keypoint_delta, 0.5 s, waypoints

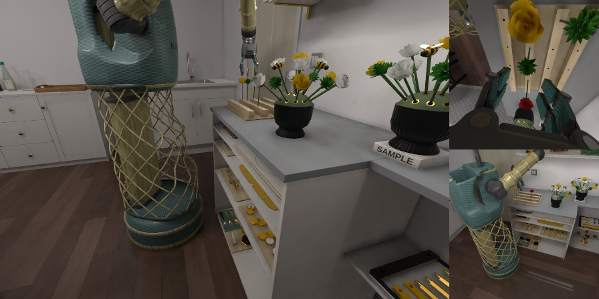R 138 53 1227, 0 91 -41, 100 1 2, 62. Base. Camera 1146, 0 40 92, 100 1 0

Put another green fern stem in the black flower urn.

R497553498500501500500501501 B500500500
